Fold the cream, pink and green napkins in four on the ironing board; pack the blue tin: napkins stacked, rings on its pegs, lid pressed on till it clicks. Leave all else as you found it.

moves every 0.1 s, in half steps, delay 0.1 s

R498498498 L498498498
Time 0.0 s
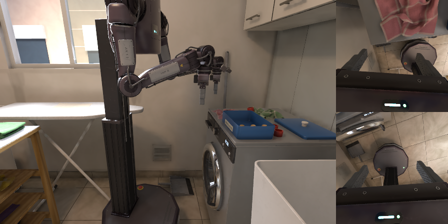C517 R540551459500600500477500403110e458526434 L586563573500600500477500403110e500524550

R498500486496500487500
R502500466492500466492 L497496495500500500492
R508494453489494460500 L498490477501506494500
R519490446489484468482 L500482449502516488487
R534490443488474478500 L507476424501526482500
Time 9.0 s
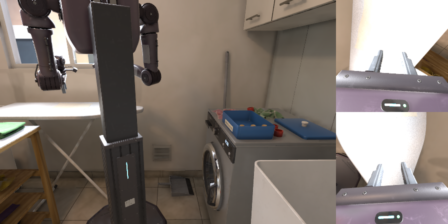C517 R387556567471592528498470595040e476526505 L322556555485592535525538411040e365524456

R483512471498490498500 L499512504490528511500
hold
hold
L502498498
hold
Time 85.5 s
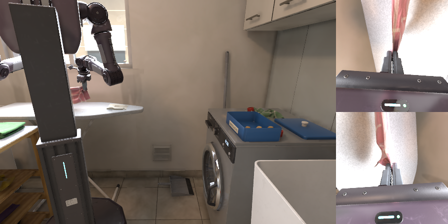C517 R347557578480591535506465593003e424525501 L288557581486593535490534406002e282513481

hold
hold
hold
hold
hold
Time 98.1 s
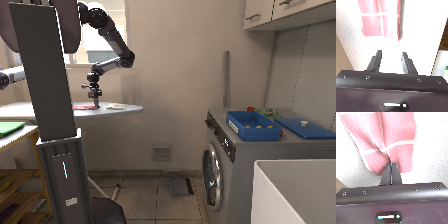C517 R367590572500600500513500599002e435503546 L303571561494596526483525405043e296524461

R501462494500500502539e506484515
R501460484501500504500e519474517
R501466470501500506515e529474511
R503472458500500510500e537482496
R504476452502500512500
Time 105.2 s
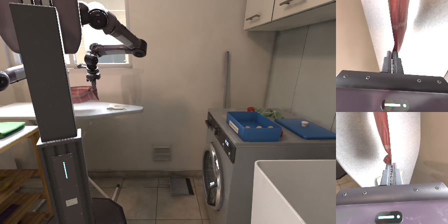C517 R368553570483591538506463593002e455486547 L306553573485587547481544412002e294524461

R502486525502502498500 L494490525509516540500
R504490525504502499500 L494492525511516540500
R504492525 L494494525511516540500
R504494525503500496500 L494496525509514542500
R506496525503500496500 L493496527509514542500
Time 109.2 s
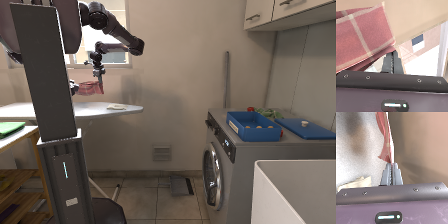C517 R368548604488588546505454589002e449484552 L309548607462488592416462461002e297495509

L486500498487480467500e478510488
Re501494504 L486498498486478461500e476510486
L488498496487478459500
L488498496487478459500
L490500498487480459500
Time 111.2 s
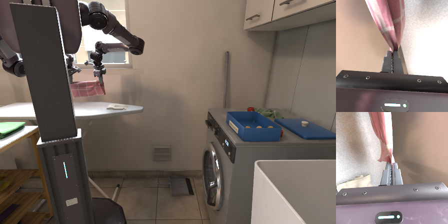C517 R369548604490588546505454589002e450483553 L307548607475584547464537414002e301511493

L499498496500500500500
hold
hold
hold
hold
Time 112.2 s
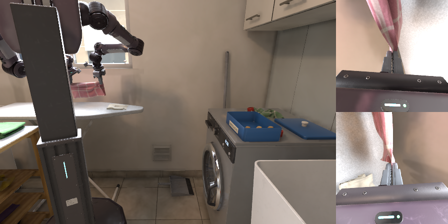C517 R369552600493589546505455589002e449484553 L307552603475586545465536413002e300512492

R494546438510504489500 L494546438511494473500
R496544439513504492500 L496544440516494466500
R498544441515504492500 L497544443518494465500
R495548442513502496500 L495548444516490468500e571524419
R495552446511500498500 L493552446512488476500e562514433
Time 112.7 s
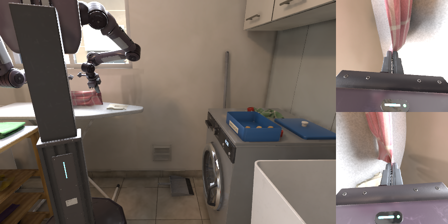C517 R368565584502584555504445584002e444493550 L306565587495584554482553417002e308523469

R496552451510500500500 L494554448511490482500
R496552451510500500500 L496554449511492486500
R496550451510500500500 L496550451510496491500
R496546449508500499500 L494546450509498497500
R498540451506500499500 L494542452506500499500e511498461
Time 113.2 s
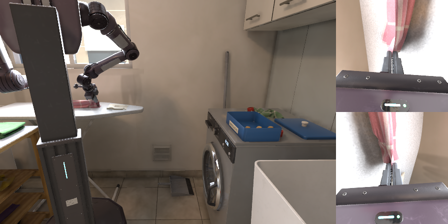C517 R368580571503578563504437578002e439491554 L306580574502578562496562422002e321525452

R498536453 L497536455504500499500e512496467
R497532455 L499530457
R499526459500500500522 L497524459500500500522
R498514473 L498512473
R498502488
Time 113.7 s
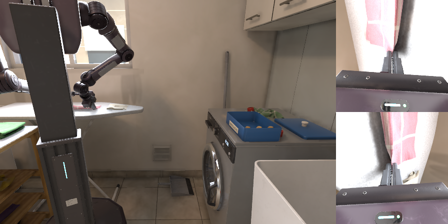C517 R367588560503577564504436576002e430493556 L305588562502577564496564423002e323524442

hold
L500500498
hold
hold
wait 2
R499478482 L499476480
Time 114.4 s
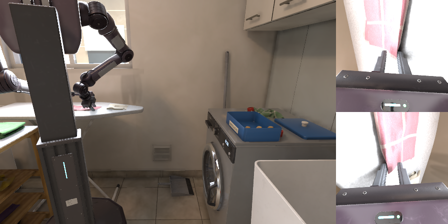C517 R367588559503577564504436577024e430494555 L305589562502577564496564423024e323524441

R495456469500496500500 L500456464500498498500
R487450482499484494500 L510452465497486491500e529490470
R478458509498470488504 L520458475495472483504e539488486
R469464539495456483500 L532462489492460474500e517494495
R462468558493446479506 L537468498489452470506e493502503
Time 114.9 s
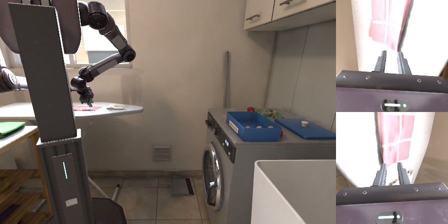C517 R364579556499577564492437577024e434493555 L307579555501578563509562422024e328522434

R459468564494444477500e485446538 L538472500487448469500e498504514
R459468560494444477509 L539470498487448467503e497506520
R460468556494444477500 L541468495487448467500e498506526
R462466556494444477500 L542468493487448467500e488508533
R462466558494444477500 L543468495489448468500e487508540
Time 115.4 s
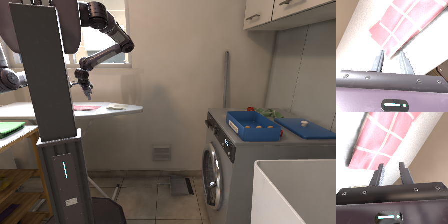C517 R353571573485583554441448562033e430478564 L318571555497585553561543433033e328523437

R461468560494442477504 L541470497487448469505e480508545
R462468558493442479500 L541470497487448467500e485506552
R462468558493444479503 L539468496487448467500e487504555
R464468557494444477500 L543468495487448467500e478504557
R467468553493448479500 L539470496489452470500e473502554
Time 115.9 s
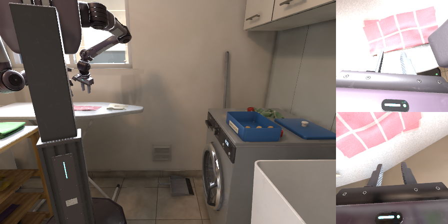C517 R343562590478590539408468522040e425463569 L330563555501591542595513471038e324525449

R479480531496468487500 L521482495493470481500
R493492507499488496500 L507494497497490493503
L501498496
hold
hold
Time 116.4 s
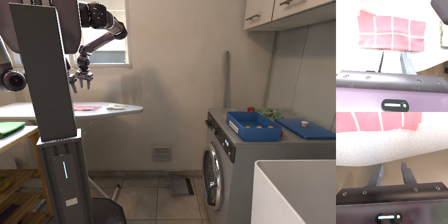C517 R338558598479593530402478499040e420458571 L335559555505592538600497493038e319525456

hold
hold
hold
hold
R499498496
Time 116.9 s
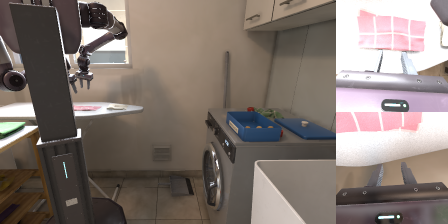C517 R338558598479593530402478499040e420459571 L335559555505592538600497493041e319525456

hold
Le490502500
Le476502498
Le474502496
L498500500500500500505e483502495
L504526511494500501500e507498509
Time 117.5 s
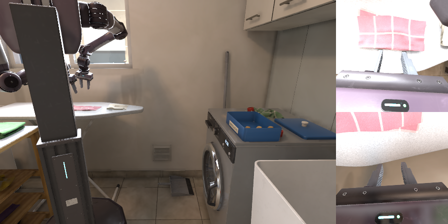C517 R338558598479593530402478499040e419459571 L335559555505592538600498493041e315526455

L508554524488500502500e532494526
L507542517491500503500e525496520
L503514505e497500506
L500500498500500500500e484502497
L497498495500500498506e485502495
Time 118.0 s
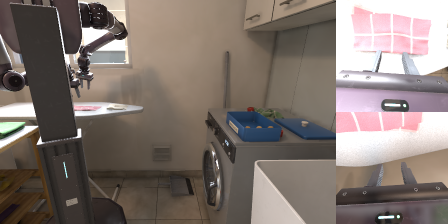C517 R339558598479593530402478499040e419459571 L337567559503595532600499493046e316525458

L501520506496500499500e500498510
L507552521489500502500
L509548522489500502500
L507520509e497498518
Le479502503
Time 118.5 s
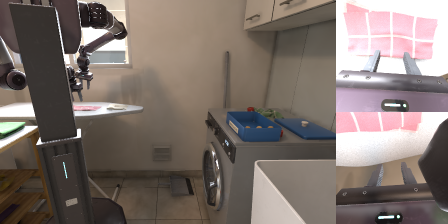C517 R338558598479593530402478499040e419459571 L338575563502597526600499493052e317525462

L495498493500500500500e480502501
Le485500504
L500510502498500500506
L507540517491500503500
L510552524488500502500
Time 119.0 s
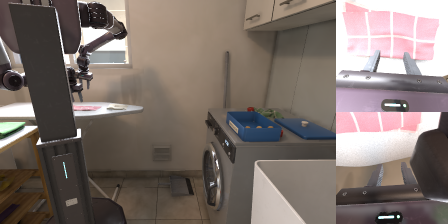C517 R338558597479593531402478499040e419459571 L338578563502597524600500494052e312525462

L506530515e504490535
L502508502e487496514
L497504495500500500500e490498509
L498520498498500502500e501496516
L499536504496500501500e504494525
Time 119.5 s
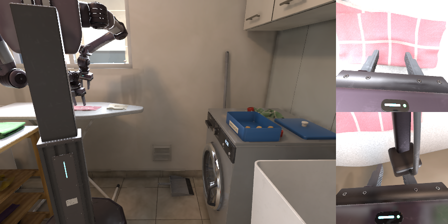C517 R338558598479593530402478499040e419459571 L339585567501598519600501494058e313523469

L501538504498500500503e500494522
L500530498
L500516490
L497508479
L496508473500500502503
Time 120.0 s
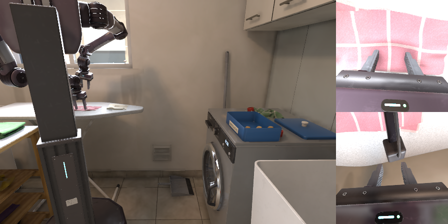C517 R338558598479593530402478499040e419459571 L339592567501598518600500494060e312522472

L496508473498500502497
L496508473
L496502475
L495478481
L494452485502500500496
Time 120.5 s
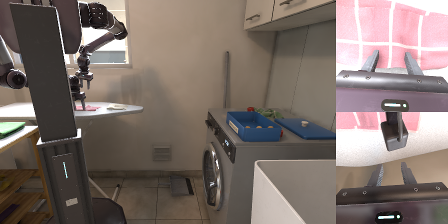C517 R338558598479593530402478499040e419459571 L339591562501599517600501494058e311524467

R499498494 L495430483508500499500
R500498490 L492422476514500498493
R498498486 L489416470519502495500
R498498486 L486414465519502495493
R498498488 L486412465521500495500
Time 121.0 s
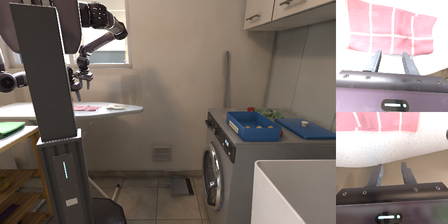C517 R338558596479593530402478499040e420459571 L337571557503596528600499493041e307526457

R500498490 L489424472519500497500
R499498494 L493456483511500498500
hold
hold
hold
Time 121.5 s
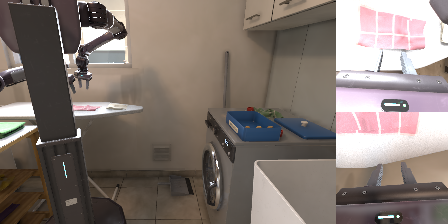C517 R338558595479593530402478499040e420459571 L335559552505592538600497493040e302526447

hold
L478522521494498501496
L458546546489496502492
L450556556488496502500
L450554556488496502495
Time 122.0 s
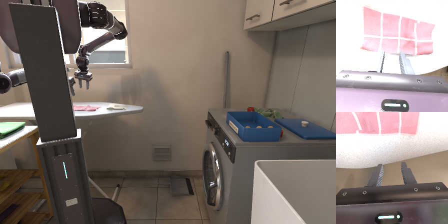C517 R338558595479593530402478499040e420459571 L329565559503594533600498495032e306526451

L450552554488496502500
L451552553489496502496
L451552553489496504500
L451550551489496504500
L458548544491496503500
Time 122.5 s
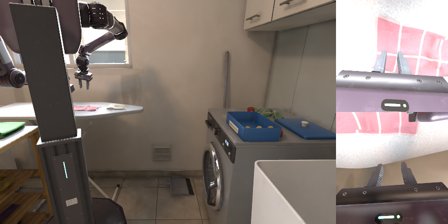C517 R338558595479593530402478499040e420459571 L316581574500598522600500499024e309523469

L468546531494498501500
L483542515
L493534503500500500497
L499518506
L500506514
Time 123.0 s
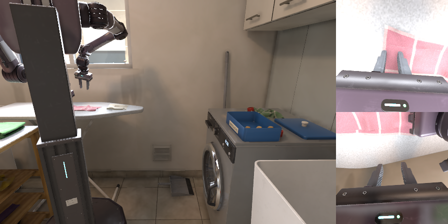C517 R338558595479593530402478499040e420459571 L310591581499598517600501500024e307519482

L499506520
L498502522
L500482514e491490519
L504458499502500500504e490502496
L516444474506500499500e498520463
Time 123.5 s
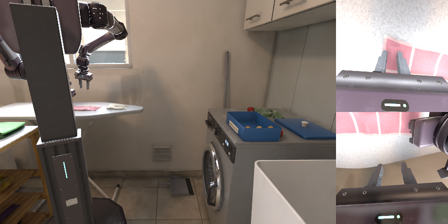C517 R338558595479593530402478499040e420459571 L310589586499599517600501500021e307515488

L531444448509502497508e506532438
L539446436511504498500
L545448435512504498504
L545450435511504498500
L545450435511504498503
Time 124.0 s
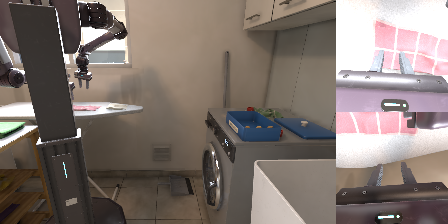C517 R338558595479593531402478499040e420459571 L320574572501596526600499497033e308523470

L545450435511504498500
L545450435512504498504
L546450433512504498500
L543454436511502498500
L527472460507502497500
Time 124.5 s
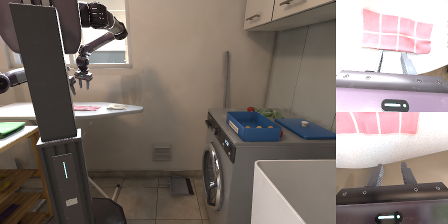C517 R338558595479593530402478499040e420459571 L333561555504593537600498494040e304526451

L508490487
hold
hold
hold
hold
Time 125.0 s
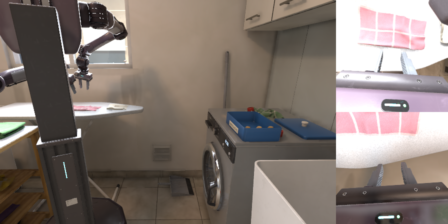C517 R338558595479593530402478499040e420459571 L335559552505592538600497493040e301526447

R500524488487500494500 L499524504493502503500
R501552484473502489500 L500552514487504504500
R501564484469502489500 L498562522487504504500
R501564484469502489500 L498562522487504504500
R503562480469502489500 L501560518487506504500
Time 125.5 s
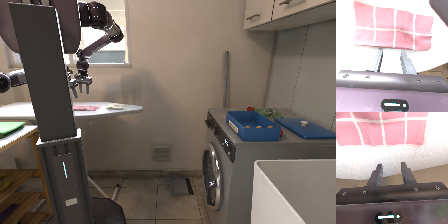C517 R338569592486598513401486503040e413463570 L335570556503595530600499491040e304526452

R503560480469500489500 L501558516487506504500
R503558480470500487500 L499558516487504504500
R501554482472502487500 L499556516487504504500
R498544486481502493500 L498548510
R499536492492500497500 L497536504498502502500
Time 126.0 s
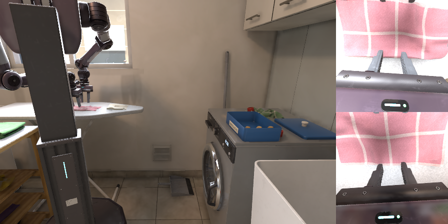C517 R339586588497599485400498507040e395474566 L335586561501598518599501486040e308525464

R503528496498500500500 L500530500
R503522496500500500492 L502524498500500500492
R504514499500502500500 L501514496
R500504498500502500490 L499510496500498500490
R500506498500504498490 L499510496498496500500
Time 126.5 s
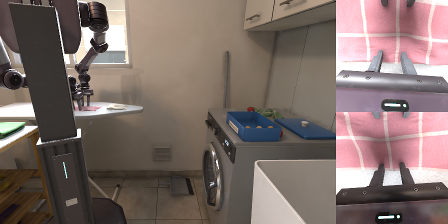C517 R339592588498598482400499508031e388480562 L335591562501598518599501486040e308524466

R500506498500504498490 L499510496498496500500
R504506499500502500490 L497510495500496502490
R505506497500502500490 L497510495500496502490
R507506497500504498494 L495510495500496500490
R507508497500504498494 L495510495500496500490
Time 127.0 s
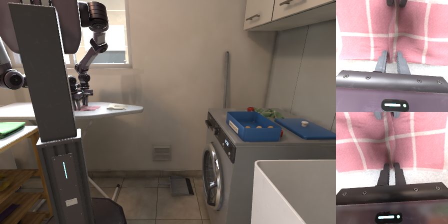C517 R338592588497598483401499510008e388480561 L336592562501598518599501489014e309524467

R507508497500504498500 L495512495498498502494
L497512495498498502494
R507508497500502498500
hold
hold
hold
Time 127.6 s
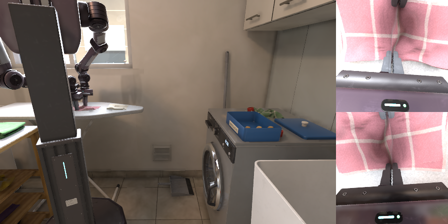C517 R338592588497599483401499512003e388480562 L335592562501598517600501491003e309524467

hold
R507504497500498498500 L499508494
R507502497 L499504494500502500500
R507498497
R507494497500500500500 L501498494
R505474497 L501478494
R503450496506500501500 L501454496502502502500
